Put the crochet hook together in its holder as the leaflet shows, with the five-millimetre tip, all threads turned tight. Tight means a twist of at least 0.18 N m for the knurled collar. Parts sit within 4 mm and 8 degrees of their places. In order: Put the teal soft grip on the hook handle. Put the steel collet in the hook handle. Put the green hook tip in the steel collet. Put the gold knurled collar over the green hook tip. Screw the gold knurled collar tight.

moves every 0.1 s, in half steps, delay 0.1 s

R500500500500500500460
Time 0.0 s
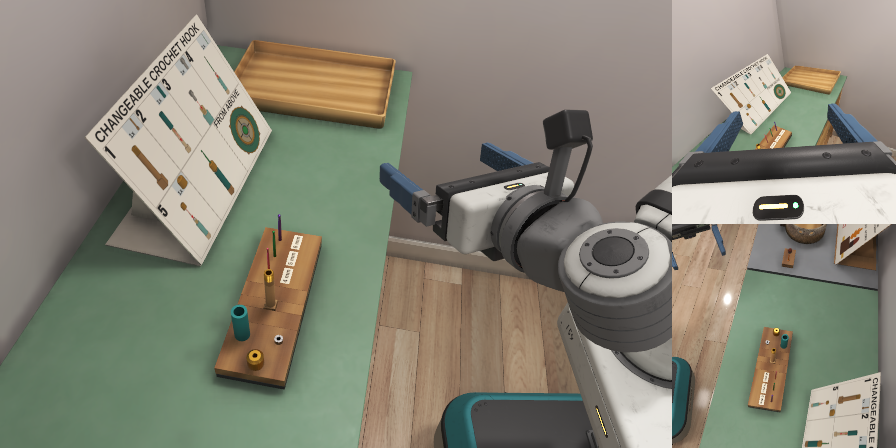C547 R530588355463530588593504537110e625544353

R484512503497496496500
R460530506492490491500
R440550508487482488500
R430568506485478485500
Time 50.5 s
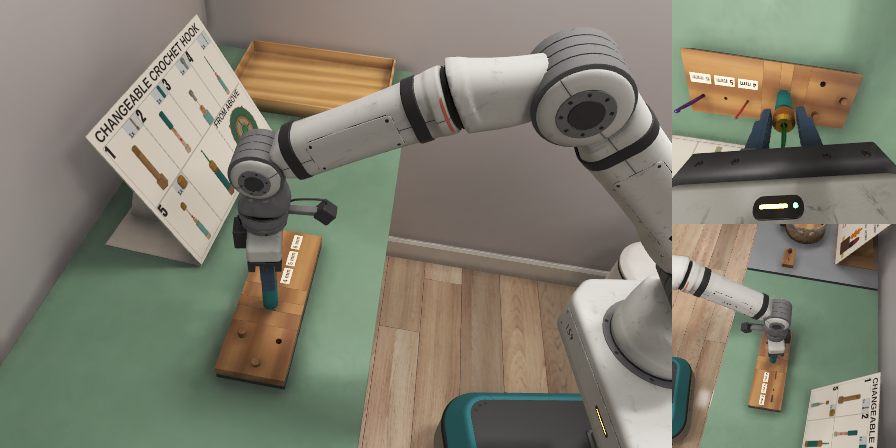C547 R482669377501600499525499403031e565573369

R500498500498390500500
R500498500498390500500
R500500500500390500500
R500500500500390500500
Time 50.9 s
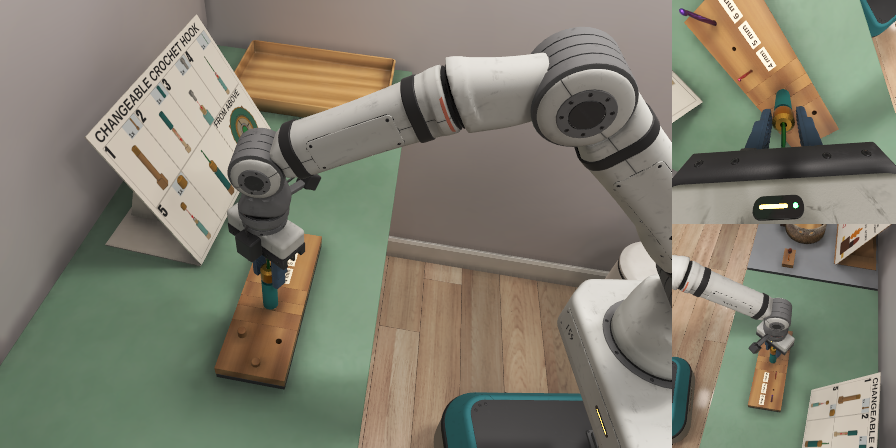C547 R482669377501600499589498454031e565573369

R500500500498390500500
R500500500498390500500
R500498500498390500500
R500498500500390500500
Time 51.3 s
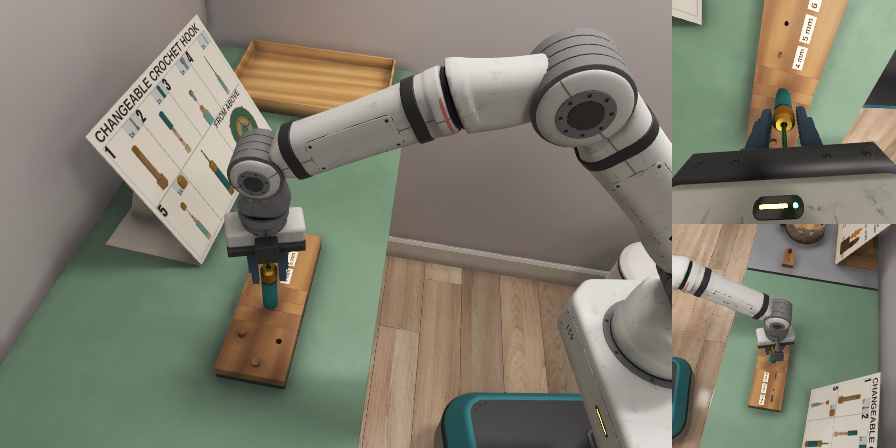C547 R482669377502600499594499535031e565574369

R500500500500390502500
R502500500498390500500
R502498500498396500500
R500500500498436500500
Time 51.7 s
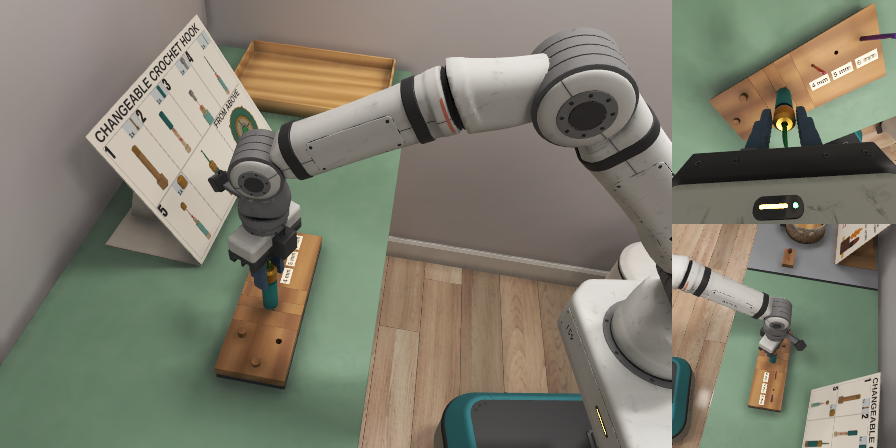C547 R482669377501600499547500588031e565573369

R500500500500478500500
hold
hold
R500498500500504500469
R500498500500516500500
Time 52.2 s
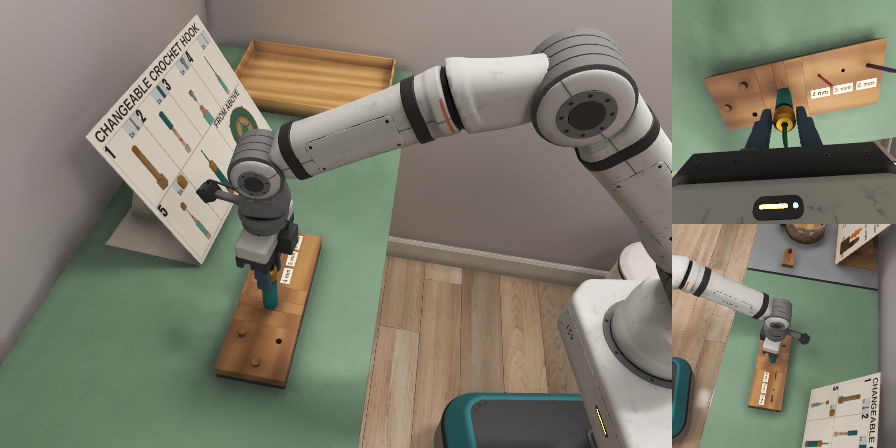C547 R482669377501600499530500595031e565574369

R500500500500552500500
R500500500500590500500
R502500500502608500500
R502500500502610500500
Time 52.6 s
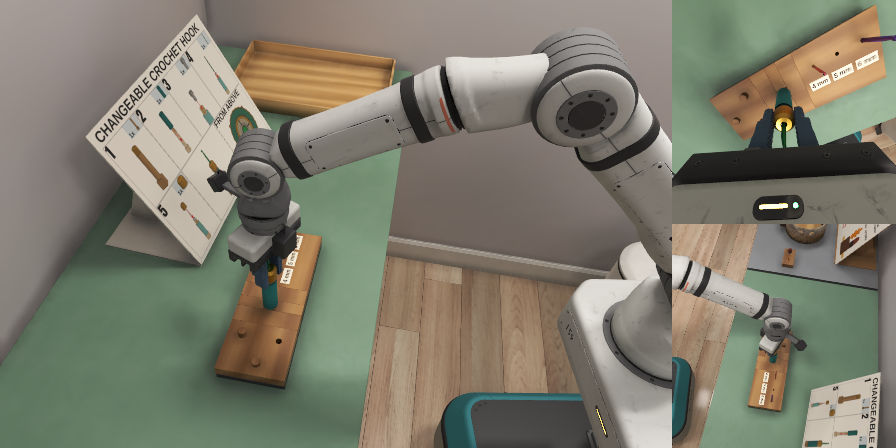C547 R482669377501600499571500571025e565573369

R502500502502610500500
R502500502502610498500
R502500502502610498500
R502500502502610498500
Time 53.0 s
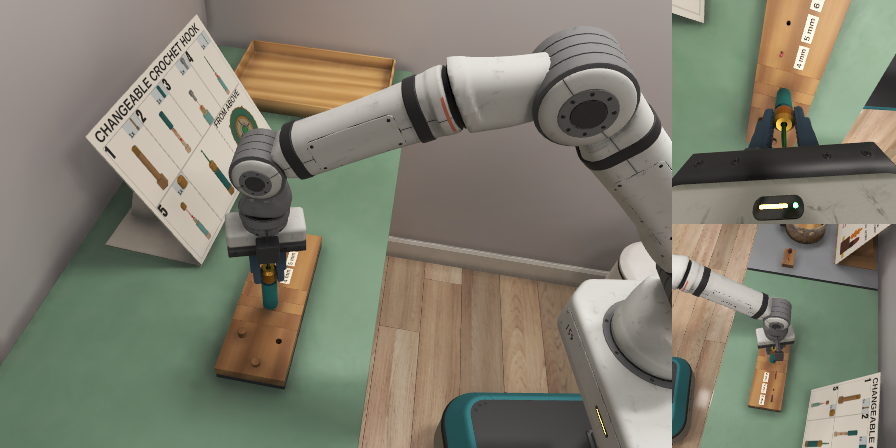C547 R481669377500600499600500505025e565573369

R502500502502610498500
R502500502502610498500
R502500500502610498500
R504500499502612498500
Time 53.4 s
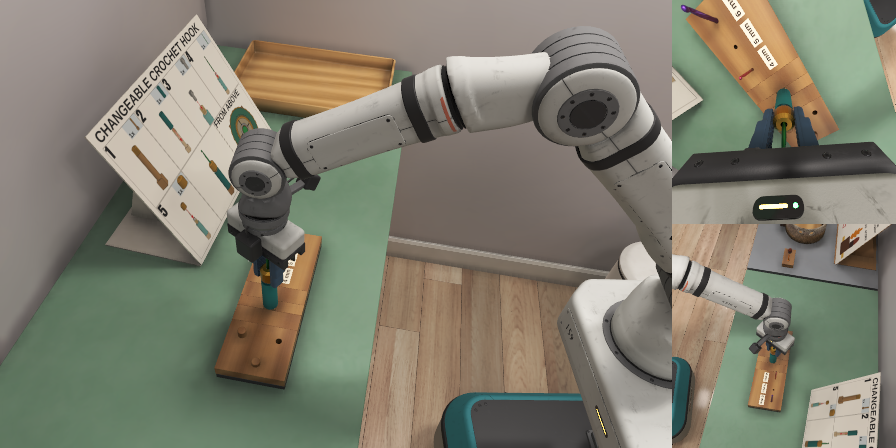C547 R481669377500600499571499430025e565573369

R504500499500612498500
R502500500500610498500
R502500500500610498500
R502500500500610498500
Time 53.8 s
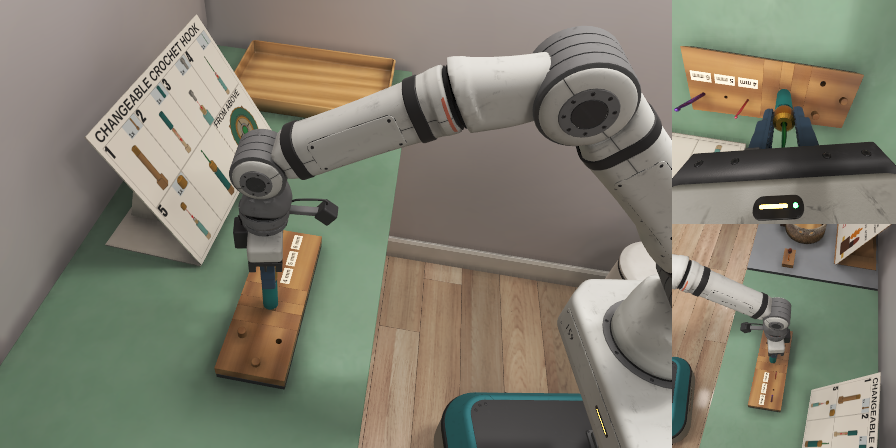C547 R481669377500600499495499400025e565573369

R502500500500610498500
R502500500500610498500
R502500500500610498500
R502500500500612498500
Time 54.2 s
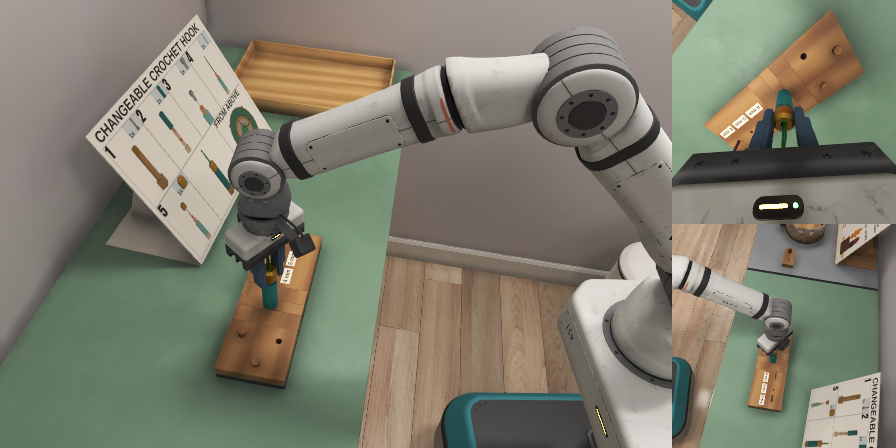C547 R481669377501600499416500445025e565573369

R502500500502612498500
R502500500502610498500
R502500500502610500500
R502500500500610500500
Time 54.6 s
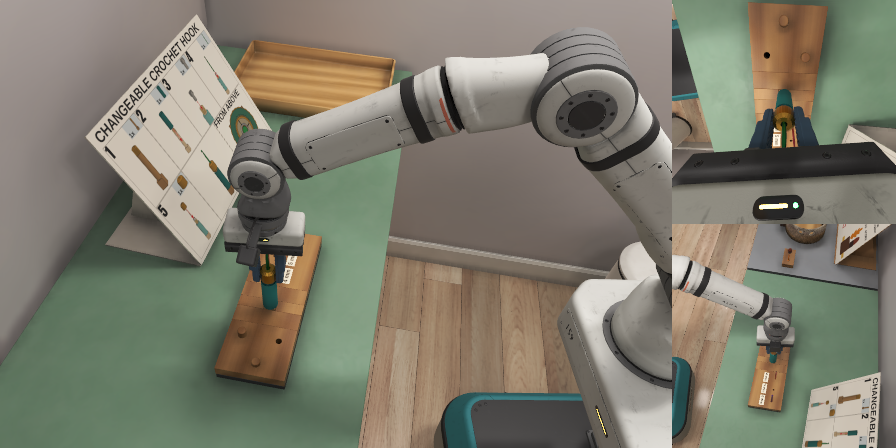C547 R481669377501600499403501526025e565573369

R502500500500610498500
R502500500500610498500
R502500500502610498500
R502500500500604498500
